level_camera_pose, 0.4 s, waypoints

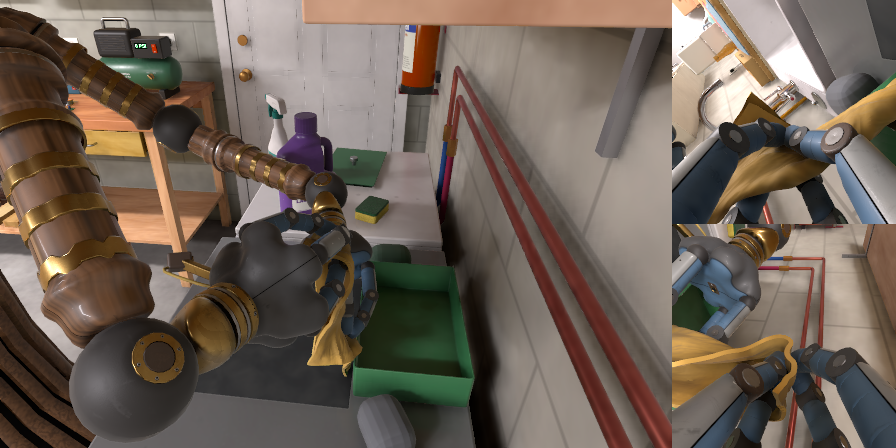R -8 303 443, 47 19 86, 68 -69 -22, 0, tips 0 -6 182, 15 5 180, 4 13 182, -11 2 182. L 6 460 458, 9 29 -95, -18 95 27, 3, tips 0 11 179, 11 3 179, -4 -11 179, -15 -3 180. Base. Camera 610, 0 52 85, 100 0 0
R498576361547519586568431478000t500500500i500500500m500500500r500500500 L501615365509529405482595527003t500500500i500500500m500500500r500500500 B500500500

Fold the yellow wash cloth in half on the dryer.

R499575362547518586568430477000t500533478i460495469m496455465r544499464 L502615365509528404490596527000t500472481i463497470m505539469r541503469
